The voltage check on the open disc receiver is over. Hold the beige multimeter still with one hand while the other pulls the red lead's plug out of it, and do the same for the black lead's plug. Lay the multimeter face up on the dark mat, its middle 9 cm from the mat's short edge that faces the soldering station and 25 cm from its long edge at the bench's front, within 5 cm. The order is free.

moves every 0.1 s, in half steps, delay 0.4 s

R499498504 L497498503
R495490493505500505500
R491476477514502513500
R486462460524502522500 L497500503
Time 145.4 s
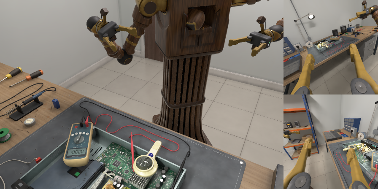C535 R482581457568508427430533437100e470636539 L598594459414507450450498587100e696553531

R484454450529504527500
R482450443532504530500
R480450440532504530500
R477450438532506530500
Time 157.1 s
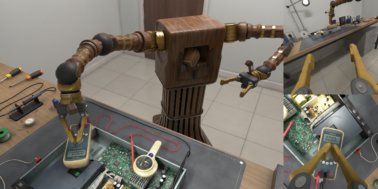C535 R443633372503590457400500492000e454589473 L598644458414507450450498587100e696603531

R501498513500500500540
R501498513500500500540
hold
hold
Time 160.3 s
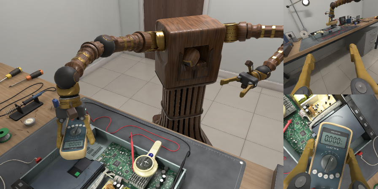C535 R442635371505591458401500489089e457589471 L598644458414507450450498587100e696603531

hold
R518496522502508500500
R535496528502516500500
R554496536502526502500e486492515
R570494544500534502500e482496519
R586494549500540500500e489498512
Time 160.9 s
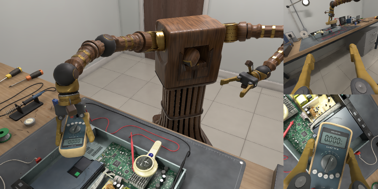C535 R442633371505591458401500489089e457589471 L598644458414507450450498587100e696603531

R597494552500544498500e504496501
R601494553500546498500 L494498501500500498489
R601498553500546498500e530490476 L476492487508498493500
R599498554502546498500e540488468 L451484469515498487473
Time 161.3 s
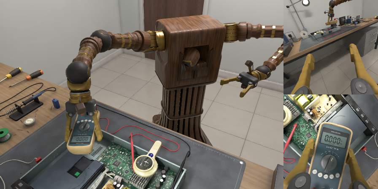C535 R450633375499591458400499502088e451586477 L598644458414507450450498587100e696603531

R599498554502546498500e551482462 L425478451523498480500e449456405
R599498554502546498500 L406472441528500475472e424430387
R601498555502546498500 L397468437531498472500e397404380
R601500555502546498500 L396466432531498470472e381398388
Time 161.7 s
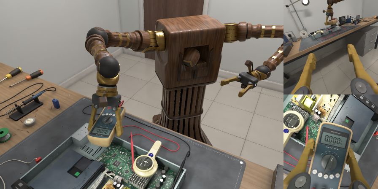C535 R467633382488590459404500528088e449584481 L597643458414509450450498586089e696603530

R601508555502548498500e580490444 L396466432531496470500e378424400
R595522551502544498500 L399468429531494470472e389470408
R581550544502538498500 L402466425531492470500e396504412
R558574533502528498500 L403466426531494470500e392524411
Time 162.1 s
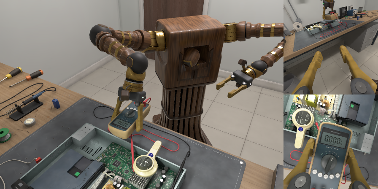C535 R484633391478590463415501553088e454580478 L584640447416527453449491586051e685592515

R536592524502518498500 L403468428531494472500
R519592514 L405480438527496477500
R510580510500504498500 L409506456517498485500
R507564508500502498500 L416532472
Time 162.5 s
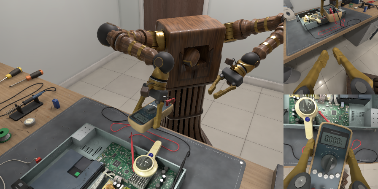C535 R501637399469590470432501573088e463578472 L567634434424550458445485582013e665577501

R505548507 L420548481
R501534506 L424552483
L432548485498498500500
L445540488
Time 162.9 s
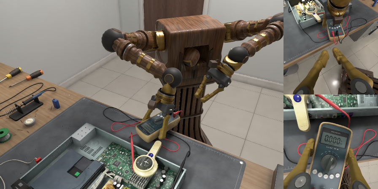C535 R506653401467591474438500579088e467583467 L551631422433567467441479578013e645579489

L467526491
L484510497
L496502501
hold
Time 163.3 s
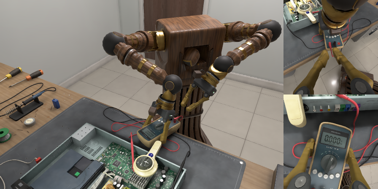C535 R506659401467591474439501579088e468585465 L537639419434568468441479578013e632584484

hold
hold
hold
hold
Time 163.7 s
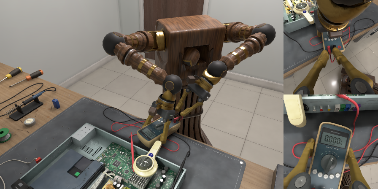C535 R506659401467591474439501579088e468585465 L533643417434568467440479578013e627587482

hold
R497514503 L495510497
L492522490500498502500
L490530490
R497516503 L493528494500500502497
L495518503
